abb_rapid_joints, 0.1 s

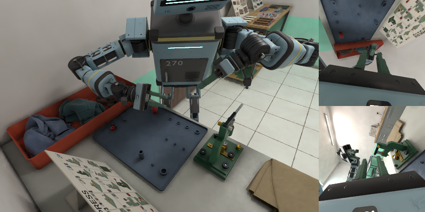R joints 84 66 -72 125 -6 11 -42, 469 -105 260, 36 93 0, 46 -18 -87, 28. L joints 118 46 -75 115 111 -55 -56, 460 43 328, 9 -78 -63, 81 -31 50, 28. Torso joints 410. Base. Camera 1027 -79 701, -77 -6 -64, -4 100 -5
T_ROB_R: MoveAbsJ [83.7,65.5,-72.1,125.1,-6.2,11.0,-41.5], vmax, fine, tool0;
T_ROB_R: g_MoveTo 27.9;
T_ROB_L: MoveAbsJ [117.8,46.3,-74.6,115.2,111.1,-54.7,-55.9], vmax, fine, tool0;
T_ROB_L: g_MoveTo 28.2;
Set_torso [410.4];
Set_base [0.0,0.0,0.0];

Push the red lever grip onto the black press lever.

T_ROB_L: MoveAbsJ [117.4,46.6,-75.0,116.2,111.6,-54.0,-51.7], vmax, fine, tool0;
T_ROB_L: g_MoveTo 49.2;
